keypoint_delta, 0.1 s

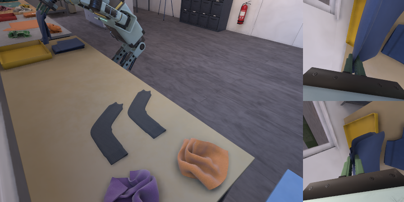R -985 301 1674, -55 69 -47, 52 73 44, 11. L -865 299 1513, -55 69 -47, 52 72 45, 8. Base. Camera 626, 0 61 79, 100 0 0

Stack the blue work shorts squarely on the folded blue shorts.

R504511505500503504496497500 L503510504498497498502503502 B500500500
